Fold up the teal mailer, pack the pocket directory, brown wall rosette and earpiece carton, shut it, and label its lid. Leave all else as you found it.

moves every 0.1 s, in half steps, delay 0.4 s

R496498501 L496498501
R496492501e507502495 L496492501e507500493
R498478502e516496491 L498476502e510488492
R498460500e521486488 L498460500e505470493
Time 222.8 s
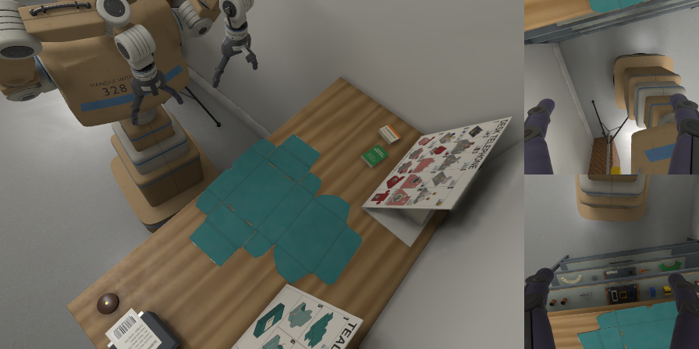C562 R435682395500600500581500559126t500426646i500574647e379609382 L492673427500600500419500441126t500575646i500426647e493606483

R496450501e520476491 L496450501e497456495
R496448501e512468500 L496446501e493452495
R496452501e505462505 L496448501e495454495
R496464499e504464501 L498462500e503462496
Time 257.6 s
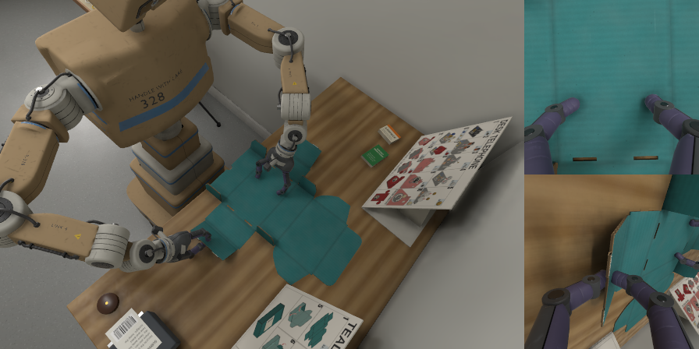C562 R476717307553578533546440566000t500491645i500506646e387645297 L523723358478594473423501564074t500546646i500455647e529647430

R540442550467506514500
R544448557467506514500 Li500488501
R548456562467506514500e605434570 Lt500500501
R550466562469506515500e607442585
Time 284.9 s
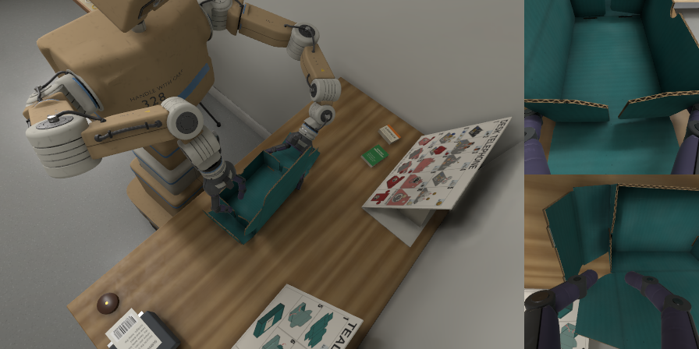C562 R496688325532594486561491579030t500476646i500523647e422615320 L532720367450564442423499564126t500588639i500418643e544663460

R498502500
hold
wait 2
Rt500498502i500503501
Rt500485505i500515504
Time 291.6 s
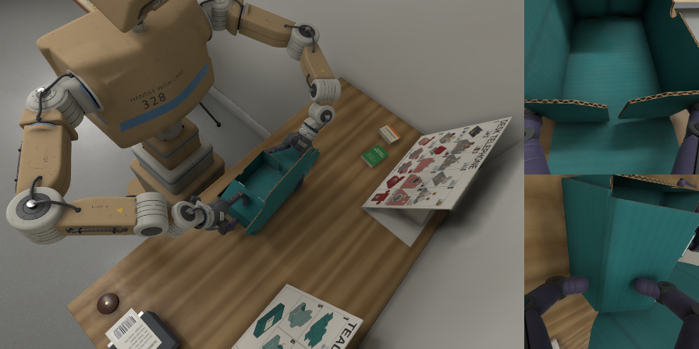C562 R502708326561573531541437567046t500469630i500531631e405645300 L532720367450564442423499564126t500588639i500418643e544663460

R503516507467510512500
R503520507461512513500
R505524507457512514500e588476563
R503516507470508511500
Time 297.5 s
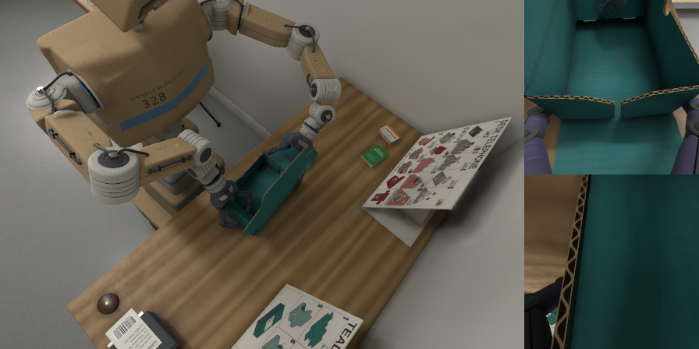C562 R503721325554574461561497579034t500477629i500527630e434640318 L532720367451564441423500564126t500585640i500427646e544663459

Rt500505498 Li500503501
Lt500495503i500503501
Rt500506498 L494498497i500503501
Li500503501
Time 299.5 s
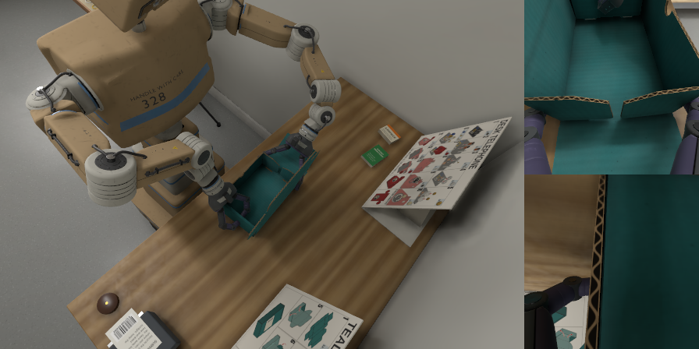C562 R502721323554574460560499580012t500485629i500513626e433640317 L532720367450564442424499565126t500586640i500422644e544663458

hold
Rt500519488i500480491
hold
hold
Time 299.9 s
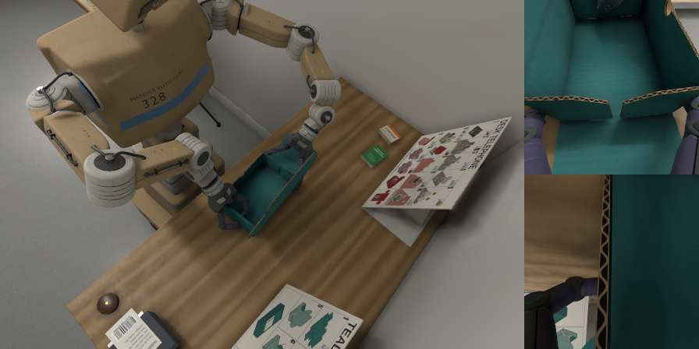C562 R502721323554574460560498580009t500487628i500512627e433640317 L532720367450564442424499565126t500586640i500421644e544663458

hold
hold
R500502502t500514489i500485492
R498502500t500511492i500490496
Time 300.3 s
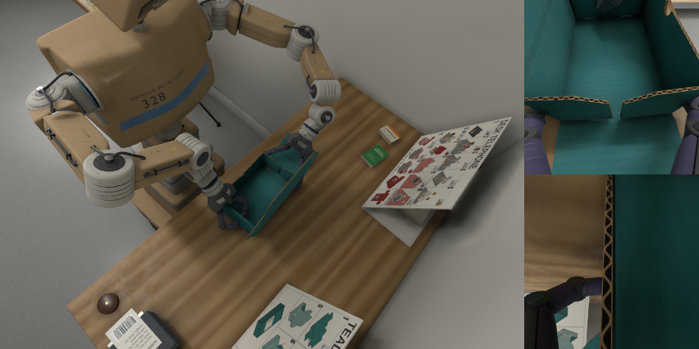C562 R501721322554574460560498580007t500488629i500511628e433640317 L532720367450564442424499565126t500586640i500421644e544663458

R498506500t500509494i500494499
R498508500t500507495i500497500e507500505
R498512502t500506496i500498501e509504506
R497514504t500505498i500499501e506514501
R497516504t500504498e506518499
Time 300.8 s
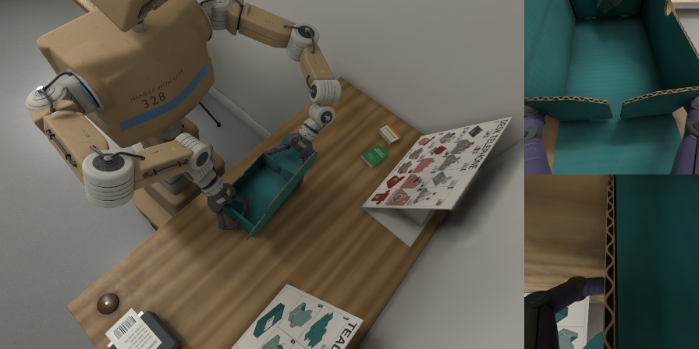C562 R501721322554574461560498580006t500488629i500511628e432640316 L532720367450564442424499565126t500586640i500421644e544663458

R497512504t500503499
R499512504i500498499
R499514504
R498514502
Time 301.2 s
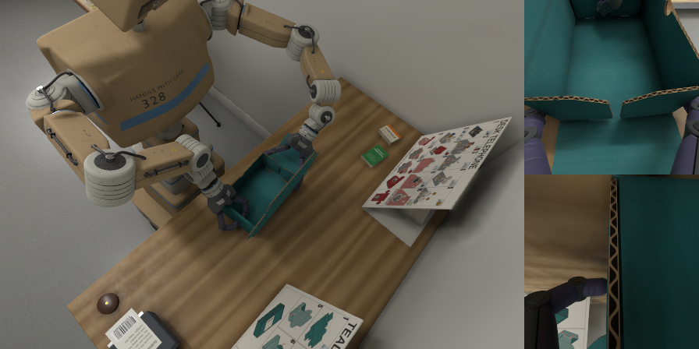C562 R501723322554574460560498580008t500489627i500513630e433641317 L532720367450564442424499565126t500586640i500421644e544663458

R498514502t500502501i500497498
R500514502498502500500
hold
hold
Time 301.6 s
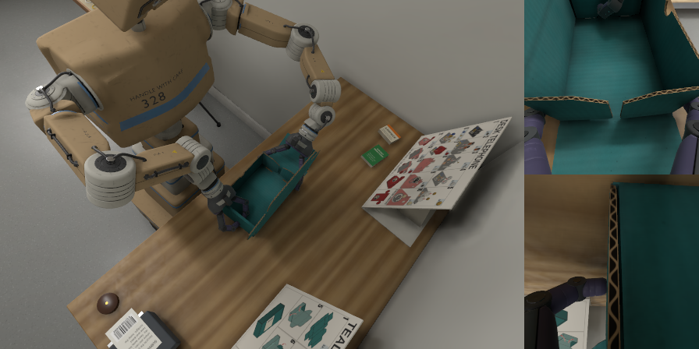C562 R501724322554575461560498580008t500489627i500513630e432641316 L532720367450564442424499565126t500586640i500421644e544663458

hold
hold
hold
hold
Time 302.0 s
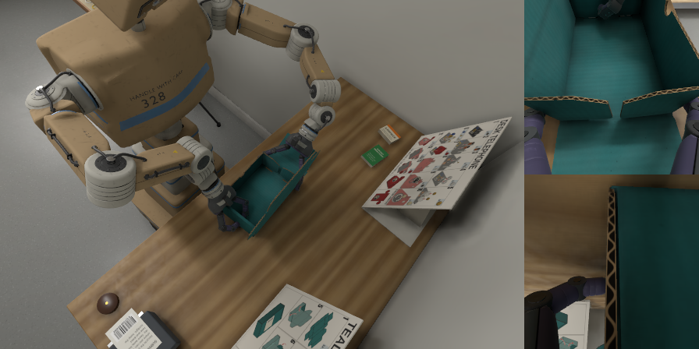C562 R501724322553576462561498579007t500488629i500512629e433641316 L532720367450564442424499565126t500586640i500421644e544663458

hold
R500512502
R500514502
hold
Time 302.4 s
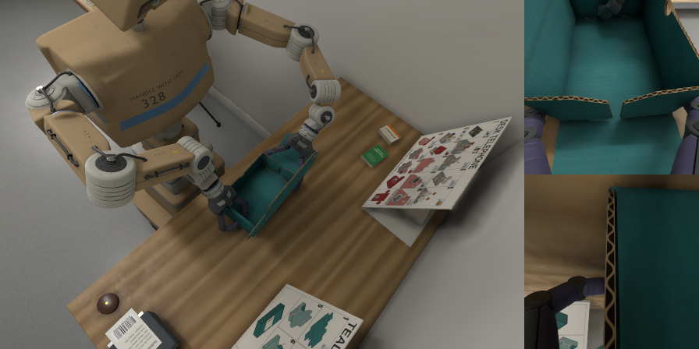C562 R501724322553576461561498579007t500488629i500512629e433641317 L532720367450564442424499565126t500586640i500421644e544663458

R500514500
hold
hold
Rt500502499
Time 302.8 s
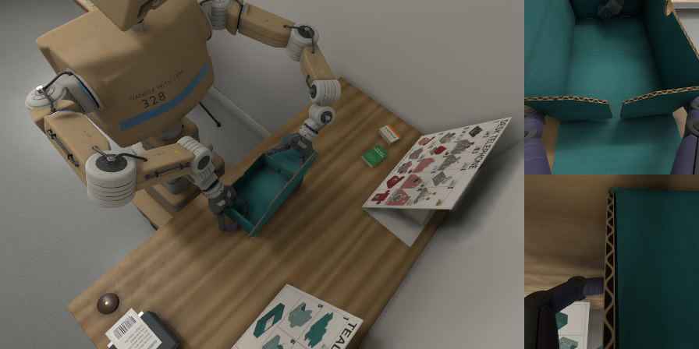C562 R501724322552576461561498579007t500488629i500511629e433641317 L532720367450564442424499565126t500586640i500421644e544663458

R500514500
R500518500
hold
R498518500t500502500
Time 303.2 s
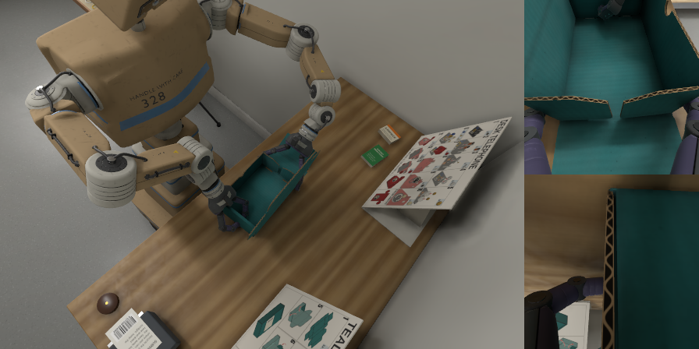C562 R501725322552576461561498579007t500488629i500511629e433641317 L532720367450564442424499565126t500586640i500421644e544663458

hold
hold
hold
hold
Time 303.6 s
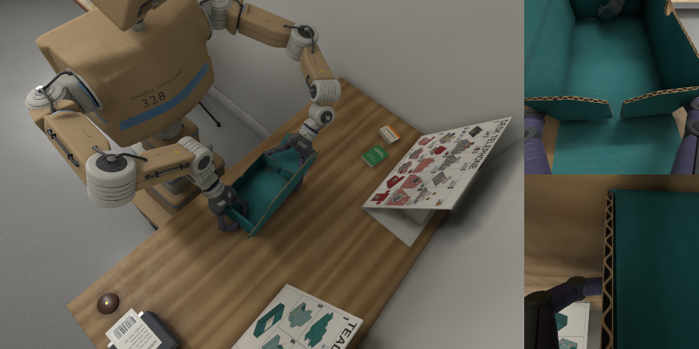C562 R501725322552576462561498579007t500488629i500511629e433641317 L532720367450564442424499565126t500586640i500421644e544663458

L498498500500500500500
hold
hold
hold
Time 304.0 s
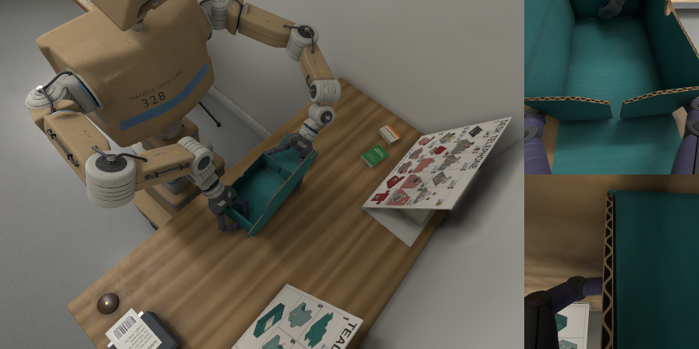C562 R501725322552577462561498579007t500488629i500511629e433641316 L532720367450564442424499565126t500586640i500421644e544663458

L498498500
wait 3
Rt500503499 Lt500496502i500504502
Rt500505497i500495497 Lt500499501i500501501
Rt500507497i500493496 Lt500501499i500499499
Rt500508497i500492496 Lt500503498i500497498
Lt500505496i500495496
Lt500514488i500483488
Lt500511490i500483488
Lt500506494i500487491
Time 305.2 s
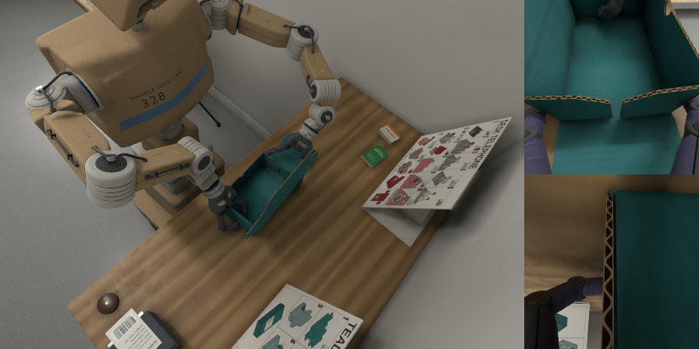C562 R501725322552577462561498579005t500489629i500510628e433641317 L532720367450564442424499565126t500587639i500420644e544663458

hold
Lt500499501
L498496502
L501484514500498500500
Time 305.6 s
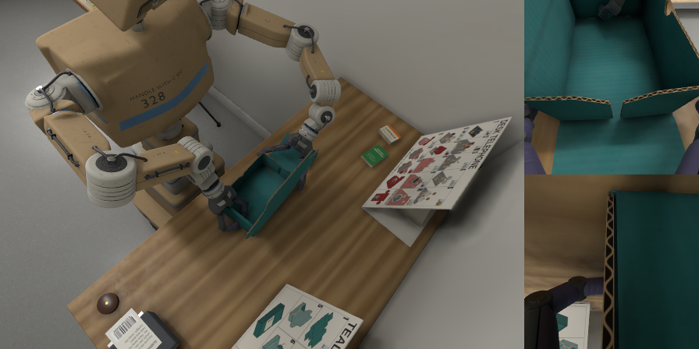C562 R501725322551577462561499579005t500489629i500510628e433641317 L532720367450564442424499565126t500599629i500406634e544663458

L505468527500494500500
L510456536498494500500
L513452541500496500500
L517444542500498500500
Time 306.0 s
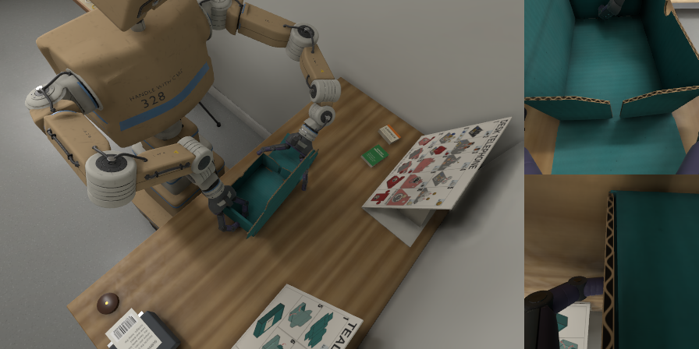C562 R501725322551577462561499579005t500489629i500510628e433641317 L532720367450564442424499564126t500598630i500403632e544663458

L521432542
L524426545
L525428543
L513454527
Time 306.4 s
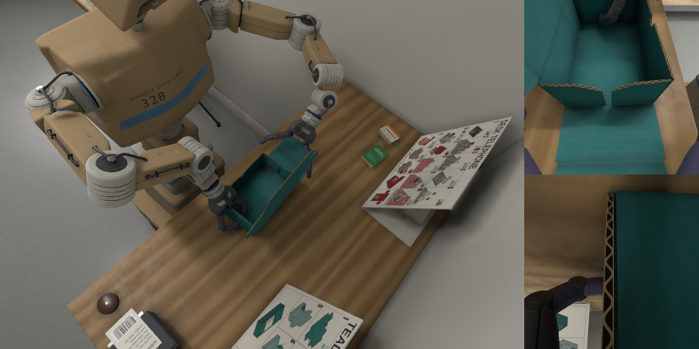C562 R501725322551577462561499579005t500489629i500510628e433641317 L535710376453564439421500561126t500598630i500403632e546659470

L502480509
L498496500
hold
hold
